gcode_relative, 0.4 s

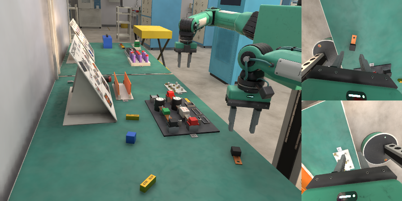R 382 -385 908, 0 0 -100, -99 11 0, 40. L 445 291 892, 0 0 -100, 94 -35 0, 50. Base. Camera 863 861 1229, -22 -90 -38, -97 22 4

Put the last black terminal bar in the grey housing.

T1 G91 G1 X5.1 Y5.6 Z-2.0 A0.0 B0.0 C0.5 S18.2
T2 G91 G1 X-0.1 Y-0.3 Z-5.7 A0.0 B0.0 C0.0 S45.7
